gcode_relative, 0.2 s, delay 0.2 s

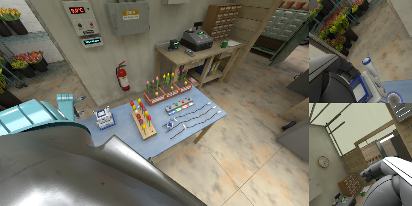R 435 -153 855, 57 79 -22, 81 -51 28, 96, tips 15 -12 123, 21 106 124, 4 106 125. L 111 756 178, -6 -1 -100, 18 -98 0, 56, tips 15 -10 124, 21 -81 126, 4 -82 125. Base. Head 34 49. Camera 83 44 777, 55 37 -75, 56 -83 0

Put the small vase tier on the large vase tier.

T2 G91 G1 X30.1 Y-27.0 Z18.1 A0.3 B0.2 C-8.2 S41.5
